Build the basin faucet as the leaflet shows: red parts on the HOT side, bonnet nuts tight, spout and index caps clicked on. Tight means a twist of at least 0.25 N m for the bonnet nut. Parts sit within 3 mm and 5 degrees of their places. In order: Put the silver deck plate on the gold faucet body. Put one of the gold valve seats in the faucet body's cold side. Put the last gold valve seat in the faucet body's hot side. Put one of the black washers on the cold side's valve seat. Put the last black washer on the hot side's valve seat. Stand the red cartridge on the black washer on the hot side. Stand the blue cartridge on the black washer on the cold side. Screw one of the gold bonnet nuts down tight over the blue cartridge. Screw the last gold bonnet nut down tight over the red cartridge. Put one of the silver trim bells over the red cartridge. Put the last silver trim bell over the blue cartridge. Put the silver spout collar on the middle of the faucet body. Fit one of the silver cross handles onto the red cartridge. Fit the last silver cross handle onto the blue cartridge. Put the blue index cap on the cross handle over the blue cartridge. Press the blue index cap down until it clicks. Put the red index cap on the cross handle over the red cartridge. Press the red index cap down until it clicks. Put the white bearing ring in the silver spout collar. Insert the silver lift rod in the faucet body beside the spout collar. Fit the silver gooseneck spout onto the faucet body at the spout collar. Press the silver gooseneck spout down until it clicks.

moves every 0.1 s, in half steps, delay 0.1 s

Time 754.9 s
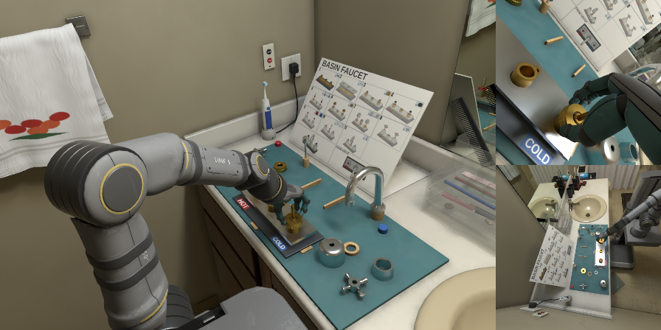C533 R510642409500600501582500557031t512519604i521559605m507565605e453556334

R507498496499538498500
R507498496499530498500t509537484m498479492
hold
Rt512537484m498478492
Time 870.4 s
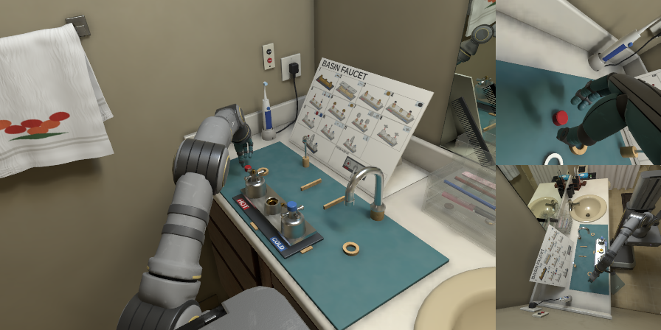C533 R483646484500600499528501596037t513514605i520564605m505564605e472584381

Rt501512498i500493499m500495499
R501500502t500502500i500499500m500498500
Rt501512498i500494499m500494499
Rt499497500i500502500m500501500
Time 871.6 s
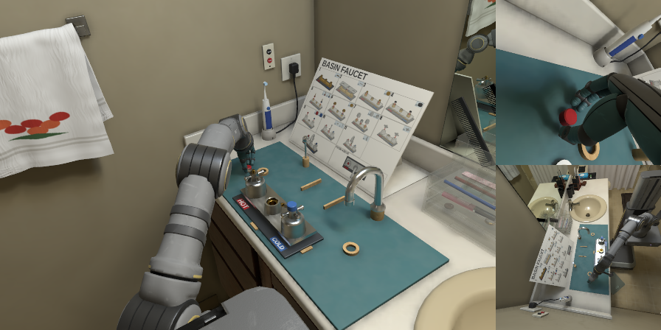C533 R484654485500600500529500596032t512517604i520561605m505561605e472588383

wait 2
R500500500
hold
Rt500501500m500499500
Rt500505500i500496500m500495500
Rm500495500
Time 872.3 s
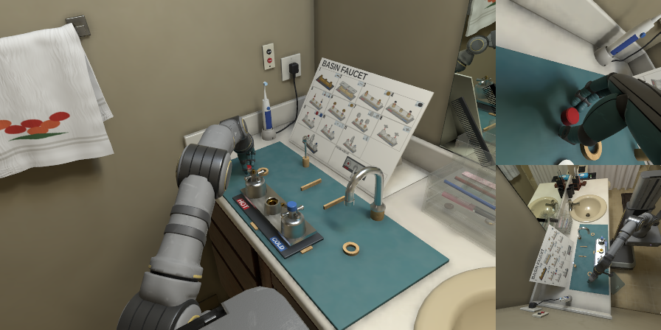C533 R484654485500600500529500596031t512517604i520561605m505561605e472588384

Rt500504500m500495500
Rt500504500i500496500m500495500
Rm500495500
Rt500504500i500496500m500494500
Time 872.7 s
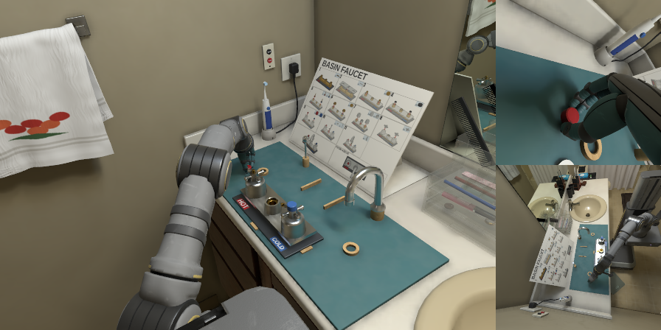C533 R484654485500600500529500596020t513523604i520556605m505554606e472588384

Rt500501500i500496500m500494499
Rt500499500i500496500m500500499
Rt501506499i500499500m500497499
Rt501514496i499497499m499495498
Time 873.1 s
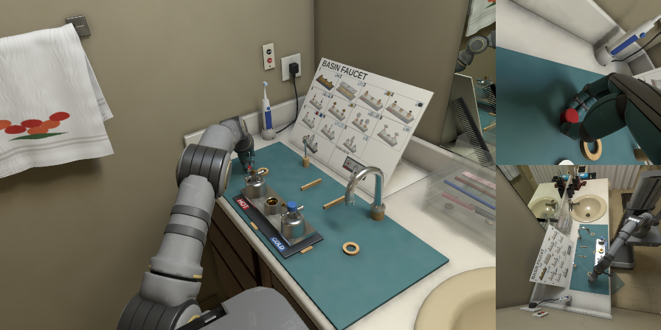C533 R484654485500600500529500596017t512522605i520553605m506551605e472588384

Rt502518495i499495498m499492497
Rt501513496i499495498m500494497
R500486496i499493498m500493497
R502464487e509478484
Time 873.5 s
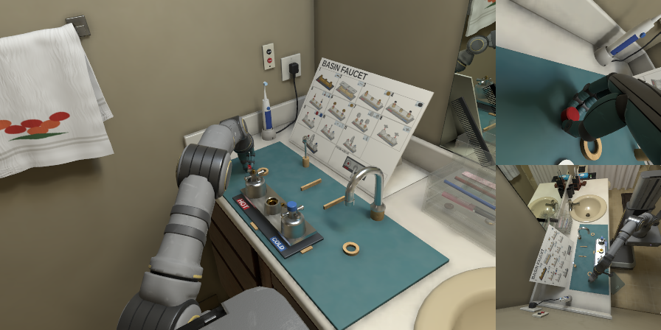C533 R484654485500600500529500596014t513526604i520554605m505551605e472588384

R505438466e512452462
R511422440
R514414416
R516414398
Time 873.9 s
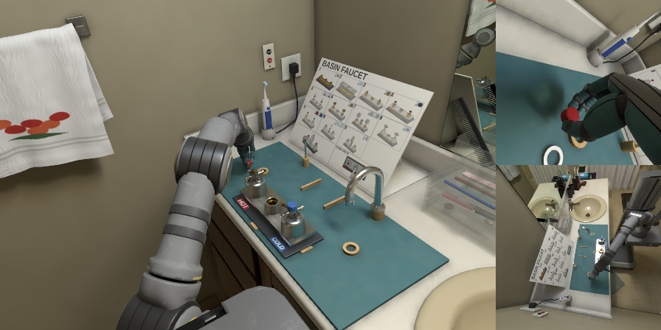C533 R485644478500600500529500596014t513525604i520553605m505551605e474579376

R517416391t501514496i499493498m500492497
R517418387t501516495i499492497m500491496
R517422387t501518494i499491497
R517430387
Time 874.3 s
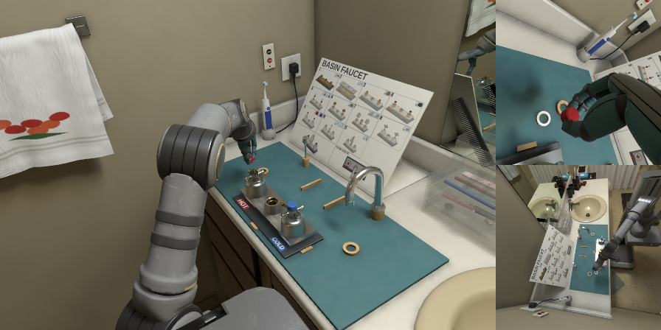C533 R488633464500600501529499596014t513525604i520553605m506550605e473569364

R515454401
R512486424t502518494
R508506451
Rt502515495i498493498m499492497
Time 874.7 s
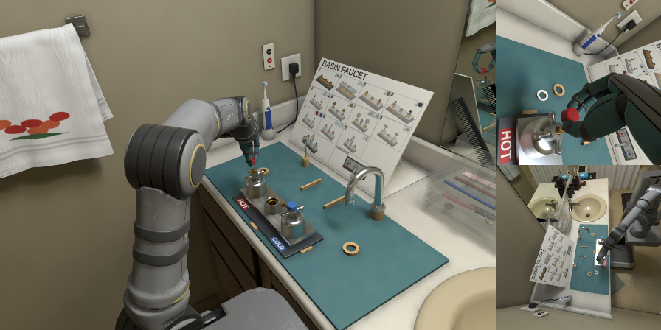C533 R490626449500600501528499596014t512525604i521552605m506550605e468561350

Rt502513496i498494498m499493497
R501502497498500501500
hold
hold
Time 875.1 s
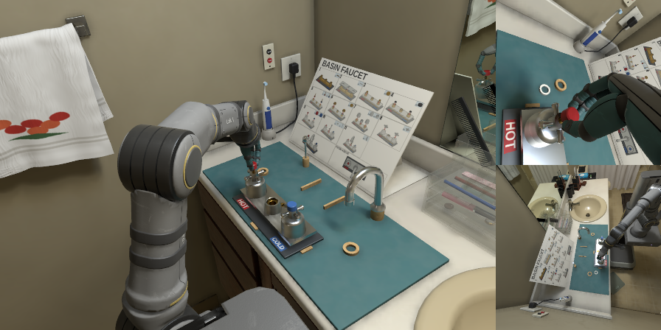C533 R490627447500600500529500596014t513525604i520553605m505550605e467560347

hold
R499500498502500499500
R498502496507500496500
R498504496509500495500
R499506498
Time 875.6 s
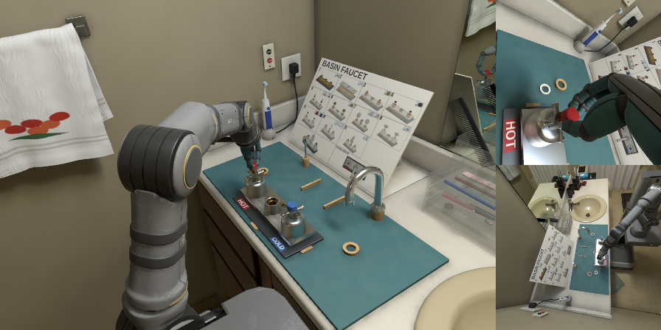C533 R490628447500600501529499596014t513525604i520553605m505550605e467560347

R500510500
R500512500
R500514500
R500514500
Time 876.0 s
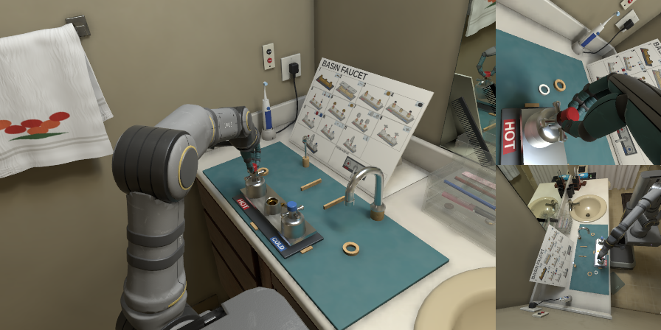C533 R490629446502600504528496596014t513525604i520553605m505550605e466559346

R500512500t501513496
R500500500t501515496i499492498m500492497
R498494501t501516495i499491497
hold
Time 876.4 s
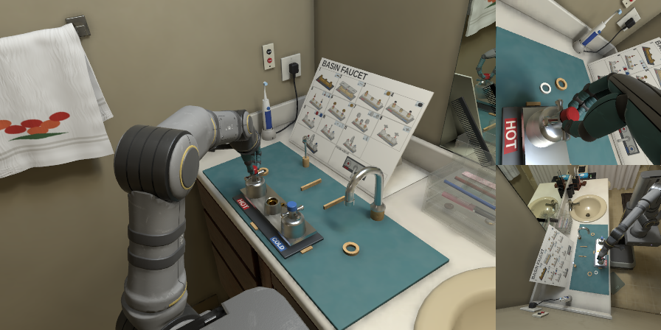C533 R491630446502600504528496596014t513526604i520554605m506551606e467559347

Rm499491496
hold
hold
Rt501512497i499493498m500493497
